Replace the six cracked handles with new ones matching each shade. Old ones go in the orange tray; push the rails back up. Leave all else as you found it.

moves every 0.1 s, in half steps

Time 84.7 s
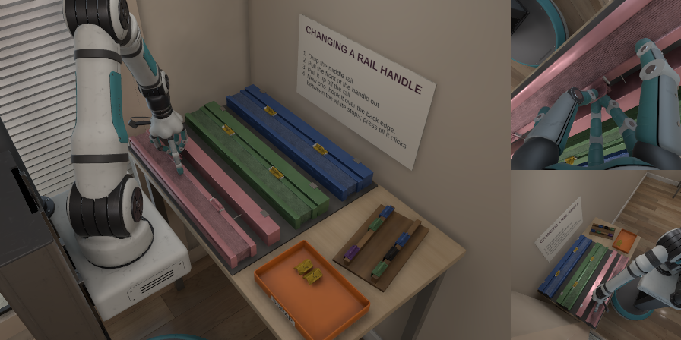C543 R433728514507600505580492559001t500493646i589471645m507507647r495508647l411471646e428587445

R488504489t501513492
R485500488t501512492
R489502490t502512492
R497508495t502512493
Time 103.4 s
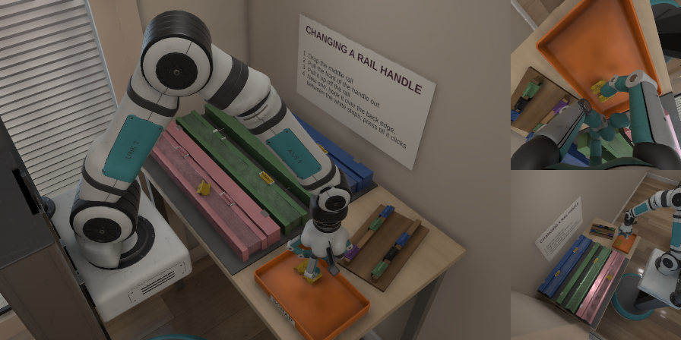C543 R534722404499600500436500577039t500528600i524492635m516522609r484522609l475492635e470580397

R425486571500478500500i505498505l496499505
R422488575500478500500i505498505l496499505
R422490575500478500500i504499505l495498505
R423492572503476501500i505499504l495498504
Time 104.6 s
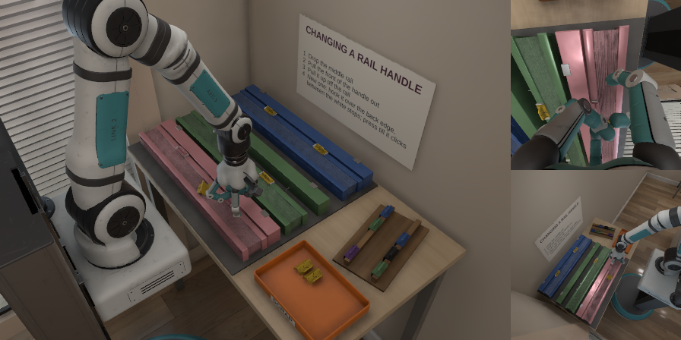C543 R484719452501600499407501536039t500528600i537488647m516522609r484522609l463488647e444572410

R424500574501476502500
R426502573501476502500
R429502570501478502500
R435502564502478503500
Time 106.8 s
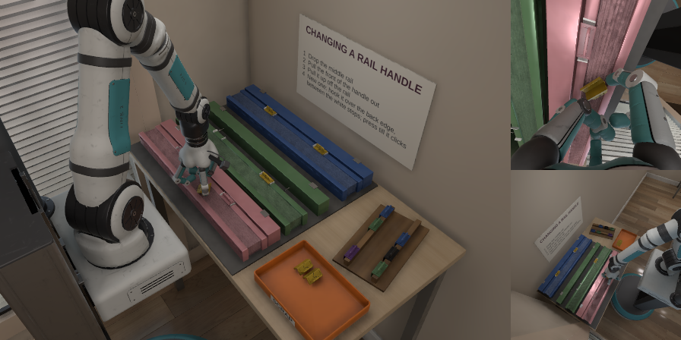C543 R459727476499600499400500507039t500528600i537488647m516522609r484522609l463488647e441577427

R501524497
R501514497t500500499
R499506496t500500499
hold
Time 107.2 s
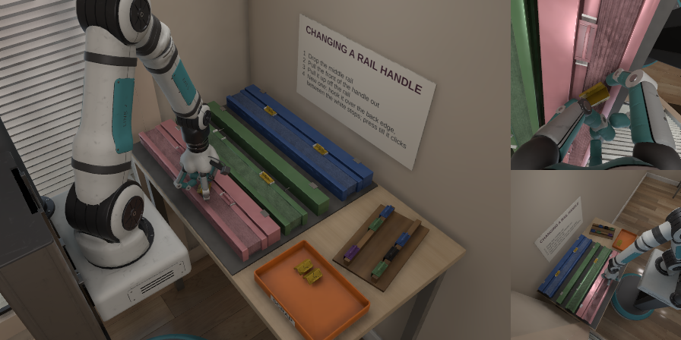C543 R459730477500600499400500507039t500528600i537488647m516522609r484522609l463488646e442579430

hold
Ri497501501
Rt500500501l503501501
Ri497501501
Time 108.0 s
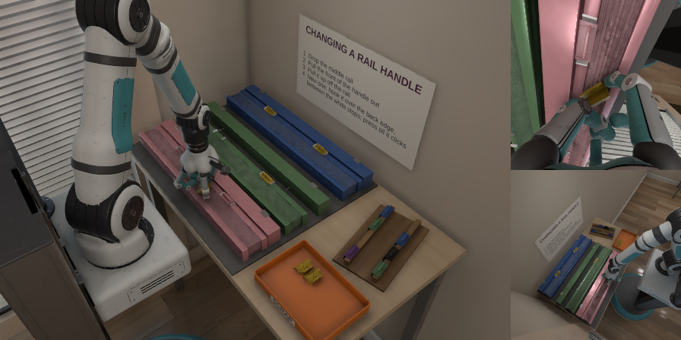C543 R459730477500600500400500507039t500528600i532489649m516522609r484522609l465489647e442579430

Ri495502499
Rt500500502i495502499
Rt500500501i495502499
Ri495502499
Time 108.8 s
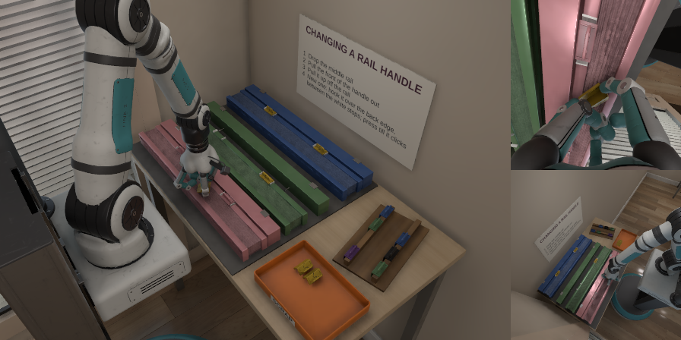C543 R459730477500600500400500507039t500528600i522493647m516522609r484522609l465489647e442579430

hold
hold
hold
R498500497t500500501
hold
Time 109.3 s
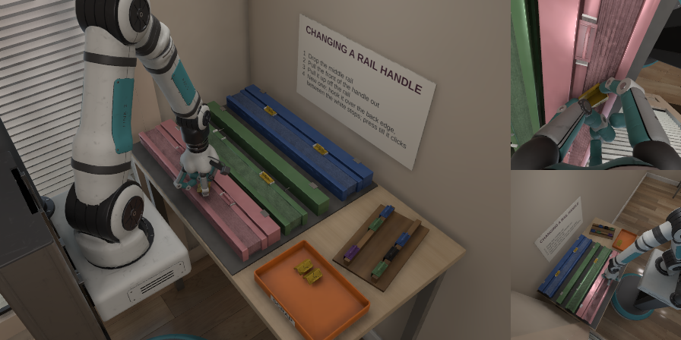C543 R459730477500600500400500507039t500528600i522493647m516522609r484522609l465489647e442579430

hold
Rt500500498
Rt500500498l503501501
hold
hold
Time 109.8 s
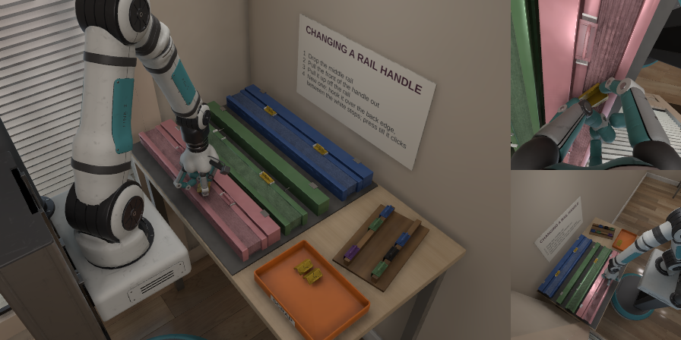C543 R459730477500600500400500507039t500528598i522493647m516522609r484522609l466489648e442579430

hold
Rt500500501
hold
Rt500500502
Rt500500501
hold
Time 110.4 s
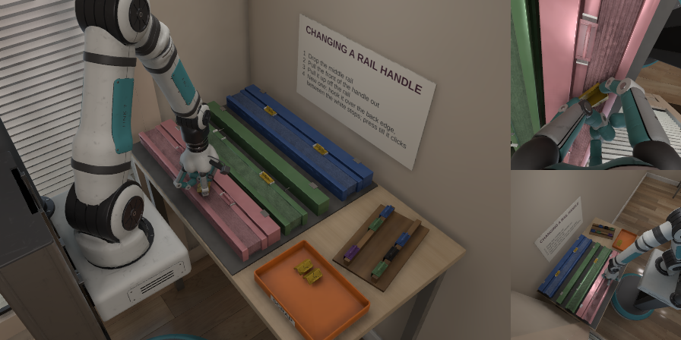C543 R459730477500600500400500507039t500528599i522493647m516522609r484522609l467489648e442579430

Rt500500498
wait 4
Rt500500501
Rt500500502
hold
hold
R498500494
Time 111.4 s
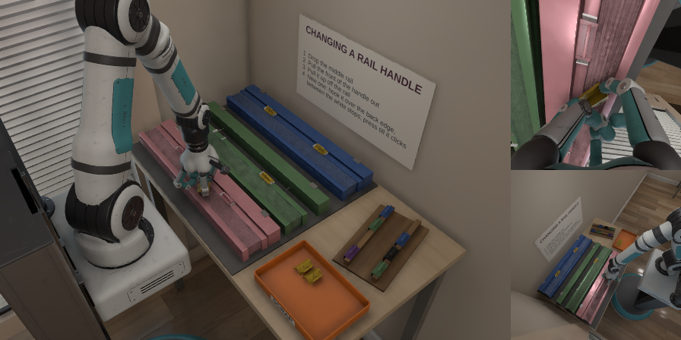C543 R459730477500600500400500507039t500528600i522493647m516522609r484522609l467489648e442579429

R498496494t500500498
R499492496
R501486497l502501500
R501476497i499500499
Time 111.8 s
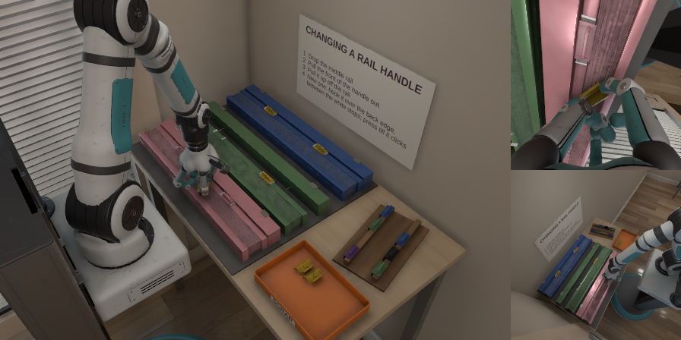C543 R459729476500600499400500507039t500528598i522493647m516522609r484522609l468489648e441578428

R501470497
R501472497t500500501
R499476498t500500502
R499478498i501500501
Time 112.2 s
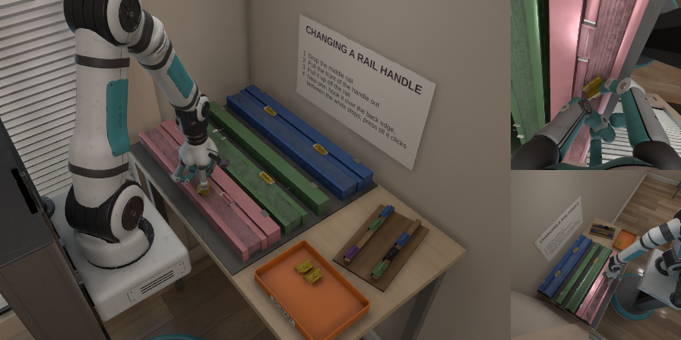C543 R459723476500600499400500507039t500528599i521493646m516522609r484522609l469490648e439576423

R499478498
R501478497
R501480497t500500498
R501486497
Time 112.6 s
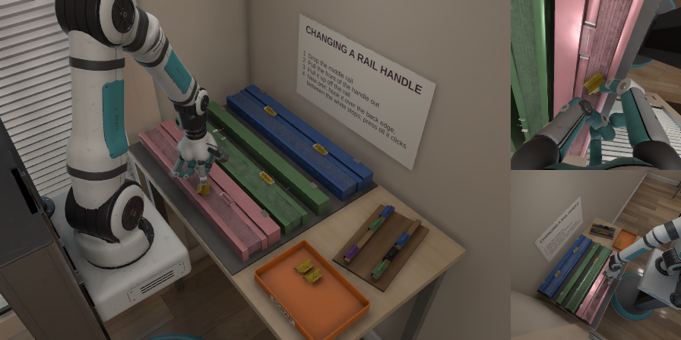C543 R459719476500600499400500507039t500528600i522493647m516522609r484522609l469490648e438574420

hold
hold
hold
Rt500500501i503499500l497499499
Rt500500502
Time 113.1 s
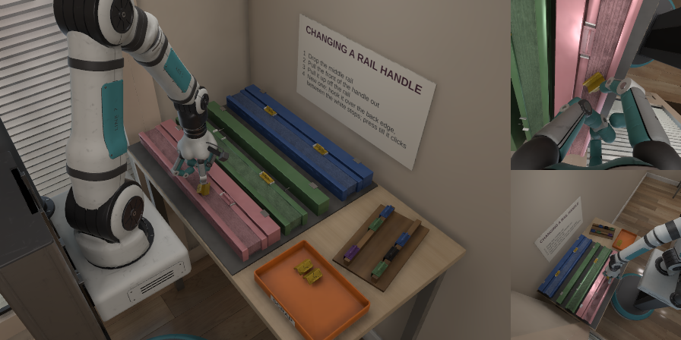C543 R459718476500600499400500507039t500528599i523493647m516522609r484522609l468490648e438574419

Ri503499500l497499499
Ri503499500l497499499
Ri503499500l496499499
Rt500500498i503499499
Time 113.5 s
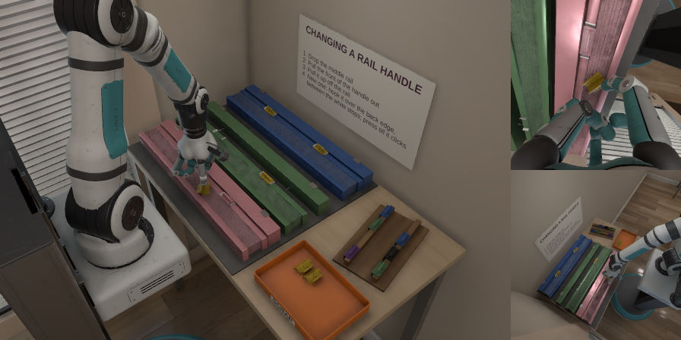C543 R459718476500600499400500507039t500528600i526492647m516522609r484522609l465489646e438574419

Ri503499499
Ri503499499
Ri504499500
Ri504498500
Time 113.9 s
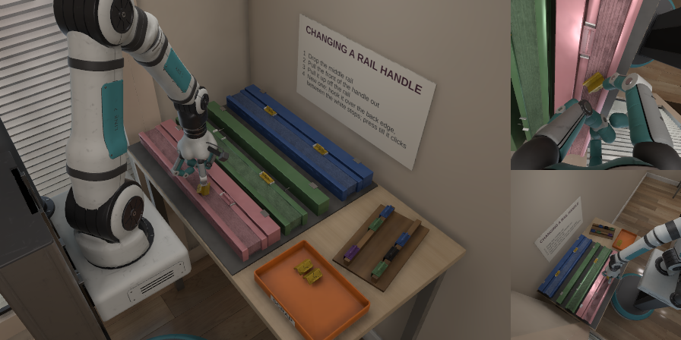C543 R459718476500600499400500507039t500528598i529491646m516522609r484522609l463488646e438574419

Rt500500501i505498500
Rt500500502i505498500
R497502499i505498501
R486522500500494500500
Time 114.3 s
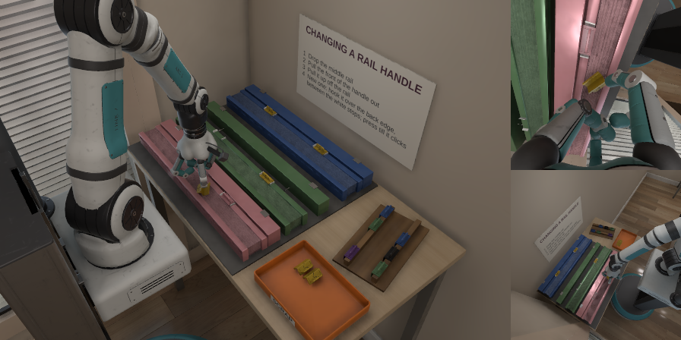C543 R458719477500600499400500507039t500528600i535488646m516522609r484522609l463488646e438574420

R477544501500488500500
R481548500502490499500i501500500
R493540500
R501526497t500500502
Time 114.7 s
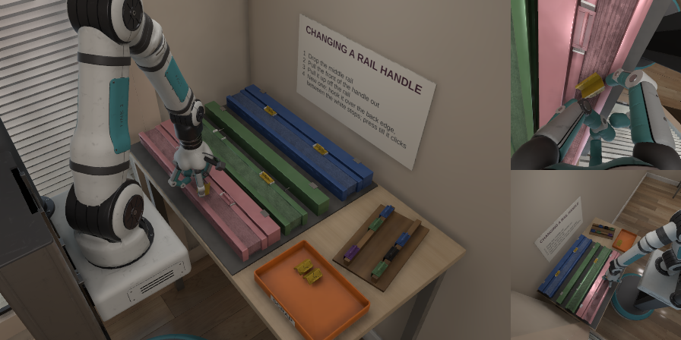C543 R455729477500600500400500501039t500528600i536488647m516522609r484522609l463488646e439577428

R501514497t500500501
R501506497t500500499
Rt500500499
hold
hold
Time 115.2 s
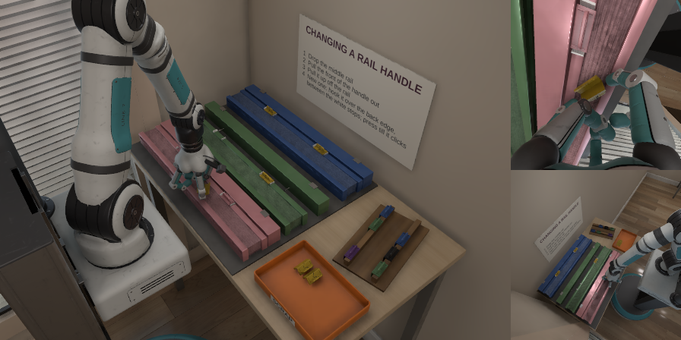C543 R455730477500600500400500501039t500528600i537488647m516522609r484522609l463488646e440578430

Ri497501501l503501501
Rt500500501
Ri497501501l503501501
Rt500500499i497501501l503501501
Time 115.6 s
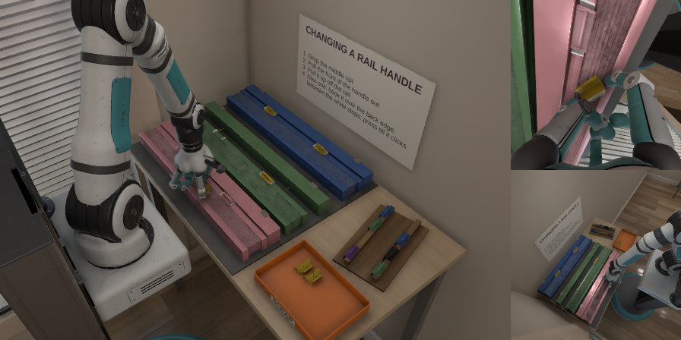C543 R455730477500600500400500501039t500528601i534489648m516522609r484522609l466489647e440578430

Rt500500499i497501501l503501501
Rl503501501
Ri497502501l503501501
Ri497502501l503501501
Rt500500502l504501500
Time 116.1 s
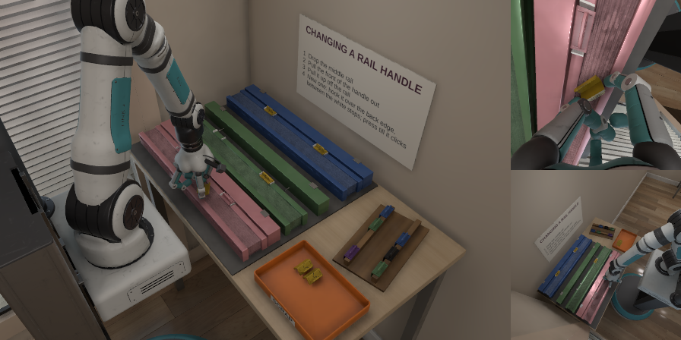C543 R455730477500600499400500501039t500528600i532490649m516522609r484522609l469490649e440578429

Rt500500501l505501499
Rt500500499i498501500l506502499
Rt500500499l505502499
Rl505502499
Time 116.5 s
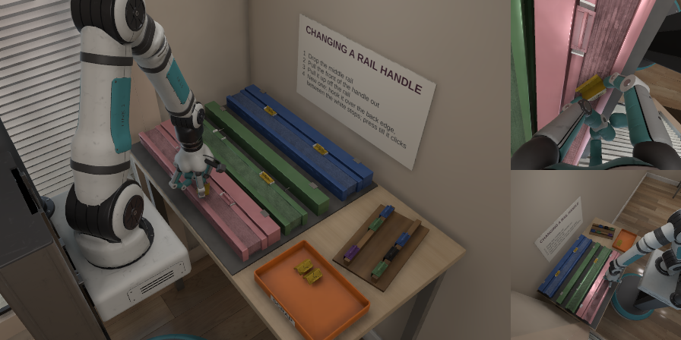C543 R455730477500600499400500501039t500528600i531490649m516522609r484522609l473492649e440578429

Rl506501499
Rt500500499
Rt500500498
hold
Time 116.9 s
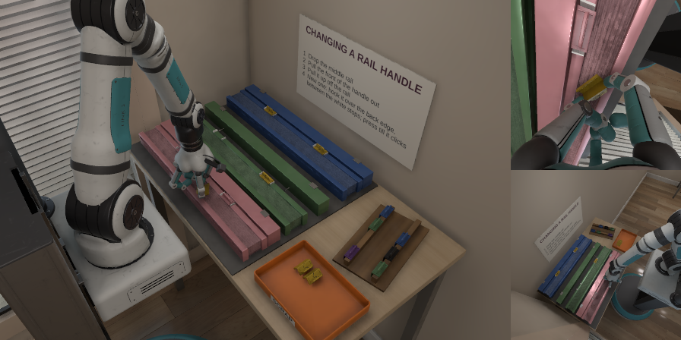C543 R455730477500600499400500501039t500528599i532490649m516522609r484522609l475493649e440578429

Ri499501500l504500498
Rt500500501
Rt500500502
Rl503499499
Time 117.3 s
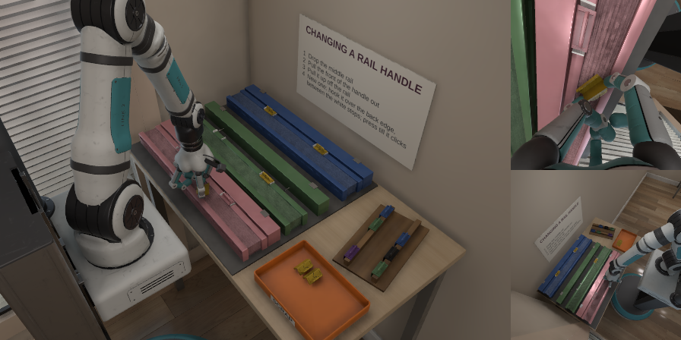C543 R455730477500600499400500501039t500528600i532490650m516522609r484522609l475493648e440578429

hold
Rt500500498i499501500
R499498498t500499499
R499496498t500499499
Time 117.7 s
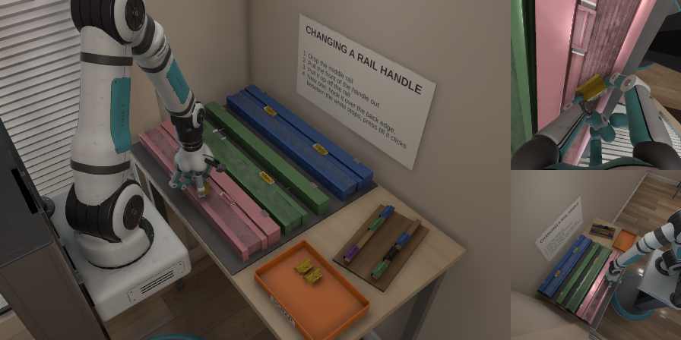C543 R455730477500600500400500501039t500528599i533491650m516522609r484522609l475492648e440578429

R501490497t500500499
R501484497l503501499
R501480497t500501500
R499476496t500500501
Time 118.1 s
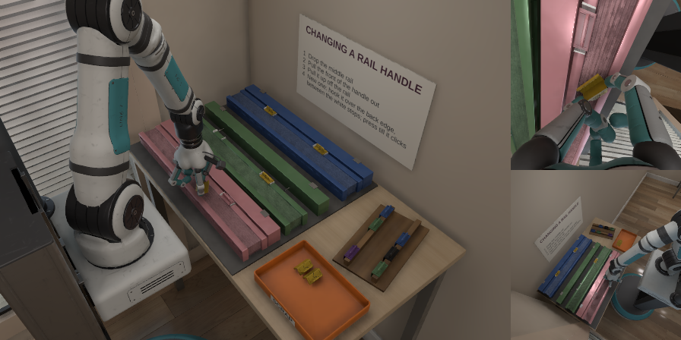C543 R455727477500600500400500501039t500528598i533491650m516522609r484522609l475492648e439577427

R499470498t500500502
R499468498
R501470497
R501476497
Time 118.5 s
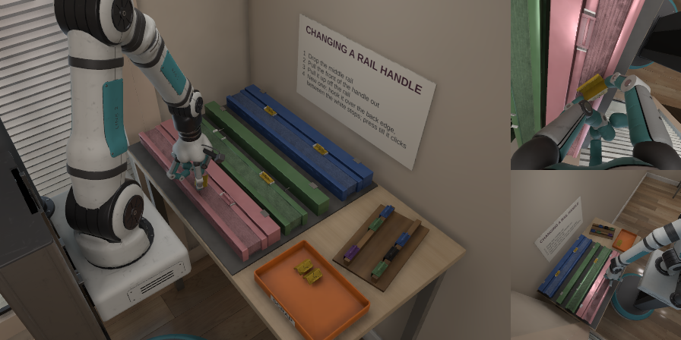C543 R455721477500600500400500501039t500528600i533491650m516522609r484522609l476492648e437575421

R499484498
R499492498
hold
hold
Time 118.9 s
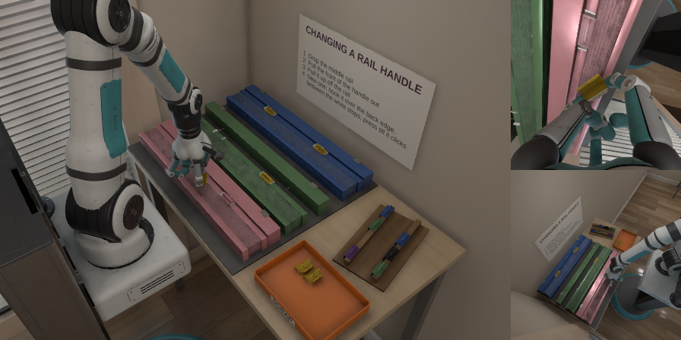C543 R455719477500600500400500501039t500528600i533491650m516522609r484522609l476492648e437574420

R518494476500502500500
R537488454500504500500
R553488432500506500500
R563492418500508500500
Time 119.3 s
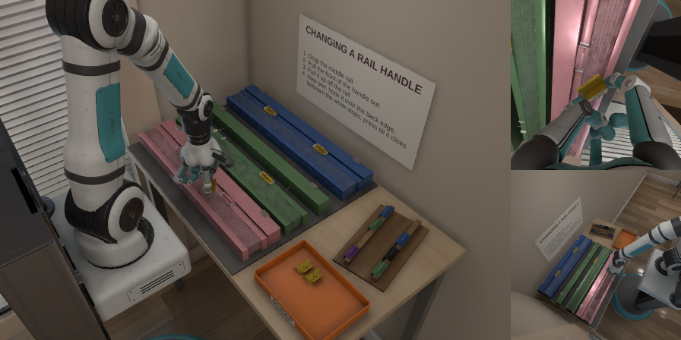C543 R464717466500600500400500504039t500528600i533491650m516522609r484522609l476492648e437572414

R567496413500508500500
R569498412499506498500
R570502413497506499500
R570504413497508499500
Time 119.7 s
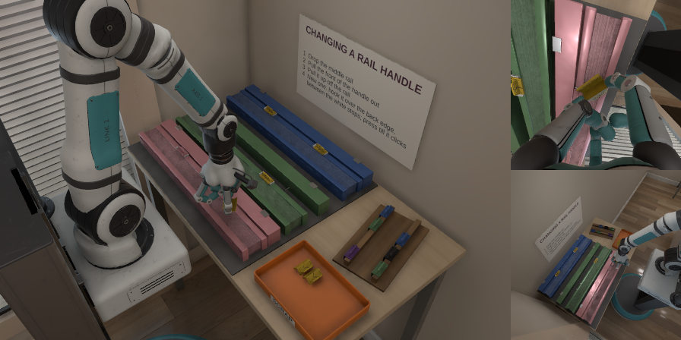C543 R479717448499600500400499510039t500528600i533491650m516522609r484522609l476492648e440571406

R569508412499508498500
R569510412499508498500
R568514415499508498500
R568520415499508498500
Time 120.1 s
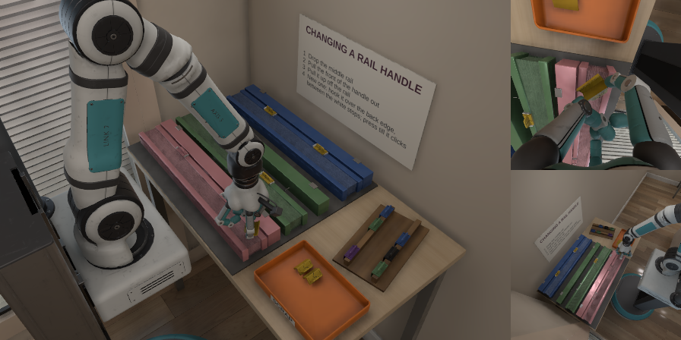C543 R492719432499600500401499515039t500528600i533491650m516522609r484522609l476492648e445571403

R568526415499506498500
R565532417499506498500
R559538426497508499500
R549542439497508499500
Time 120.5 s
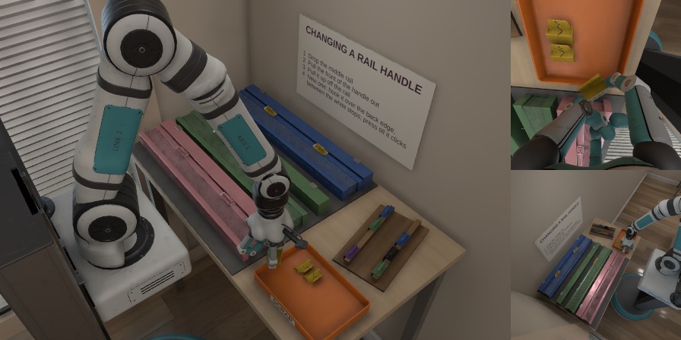C543 R507727414499600500402499521039t500528600i533491650m516522609r484522609l476492648e458575401

R533536459499506498500
R520530475498504497500
R507530488
R502532496
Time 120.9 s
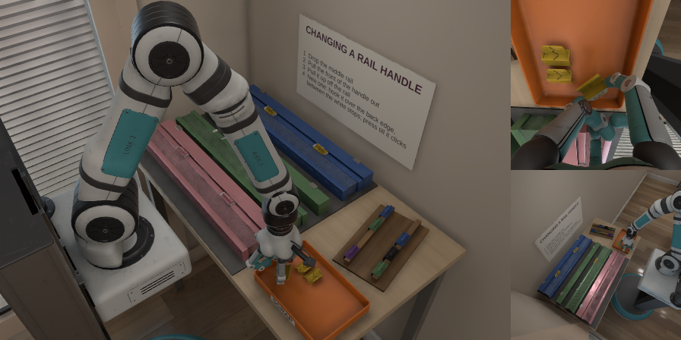C543 R511735409500600499403500524039t500528600i533491650m516522609r484522609l476492648e468579400

R501530497
R499524498
R499518498
R499512498
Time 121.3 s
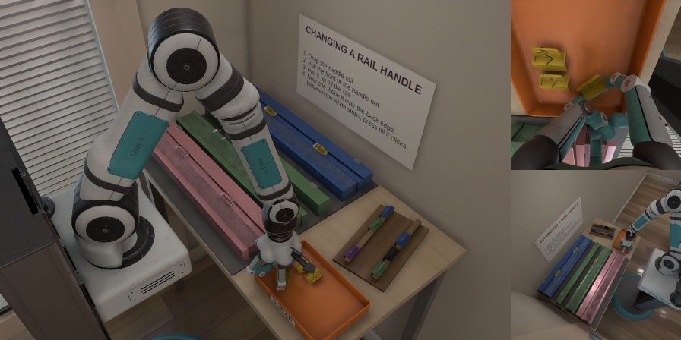C543 R511740409500600499403500524039t500528600i533491650m516522609r484522609l476492648e473582401

hold
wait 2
R497500499
Ri504499500l497499500
hold
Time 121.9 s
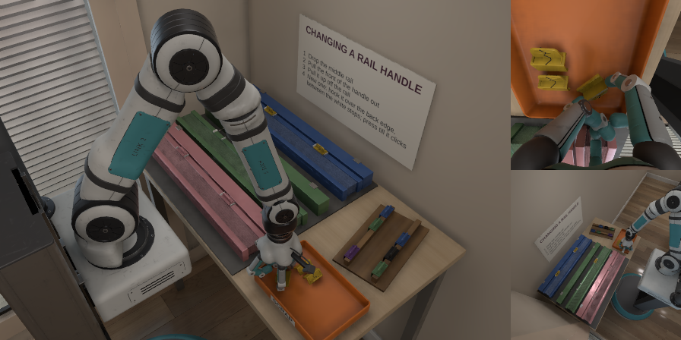C543 R511740409500600499403500524039t500528600i534491650m516522609r484522609l475492648e474583402

R499498498i503499499
Rt500500498i503498499l497499500
Ri503498499l497499499
Ri503498499l497499499
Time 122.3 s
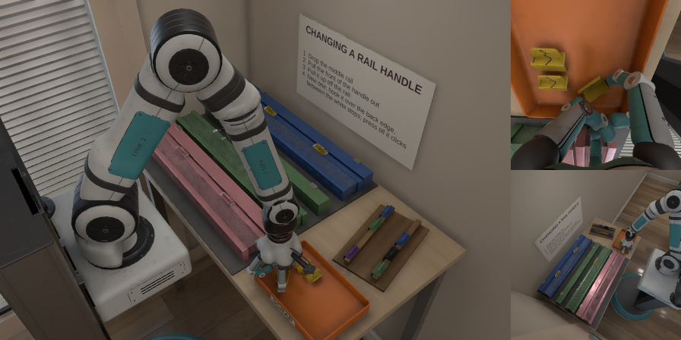C543 R511740409500600499403500524039t500528599i538489649m516522609r484522609l471491648e474583402

Ri503498499l497499499
Ri503498499l497499499
Rt500500501i503498499l497499499
Ri503499499l497499499
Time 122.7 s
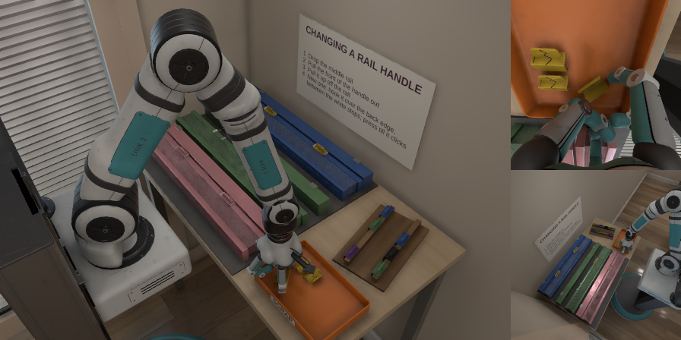C543 R511740409500600499403500524039t500528599i541487648m516522609r484522609l468490646e474583402

Rt500500502i502499499l496498500
Rt500500501l495498500
hold
hold
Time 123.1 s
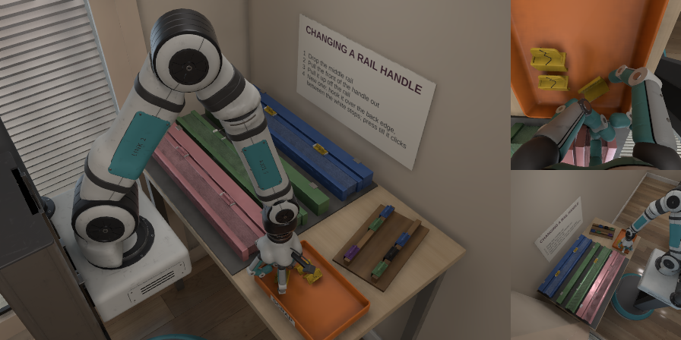C543 R511740409500600499403500524039t500528600i543486647m516522609r484522609l464488646e474583402

hold
hold
R497498499
hold
hold
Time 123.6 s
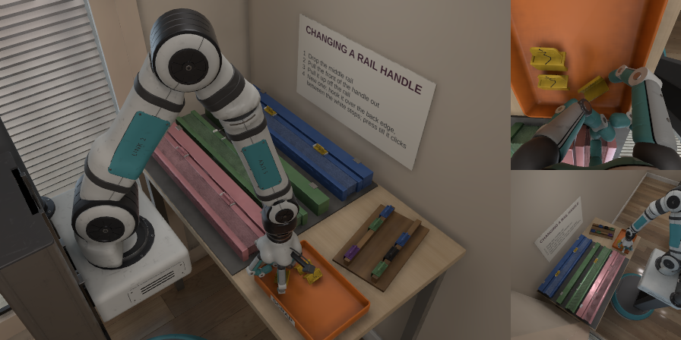C543 R511740409500600499403500524039t500528600i543486647m516522609r484522609l463488646e474583402

hold
R499482498
R499464498t500500501
R499448498
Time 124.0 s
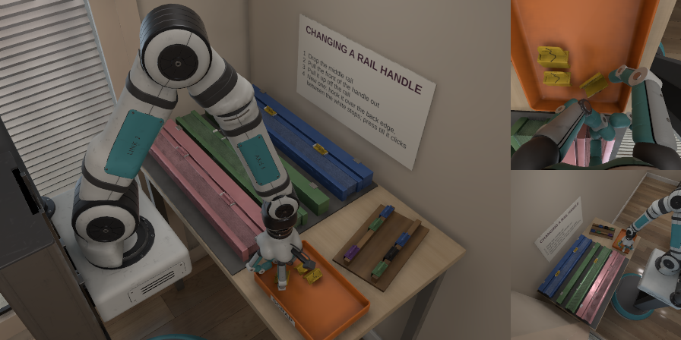C543 R511735409500600499403500524039t500528601i543486647m516522609r484522609l463488646e470581401

R497442499t500500499
R497446499t500500499
R499458498
R499474498
